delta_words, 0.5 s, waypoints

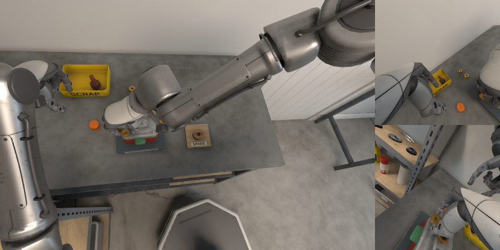R -112 553 206, 1 100 -1, -98 0 -18, 13, tips 15 29 135, 16 70 136, 7 47 80, -11 43 71. L -254 457 259, 10 99 1, 0 1 -100, 29, tips 13 -20 134, 16 -82 136, 7 -47 80, -11 -44 71. Base. Camera 1506, 14 91 40, 99 -15 0

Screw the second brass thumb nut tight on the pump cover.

R right 1 tipaway 0 close 13t510559463i513445459m500500494r500500494 L right 1t500501500i500500500m500500500r500500499 B500500500
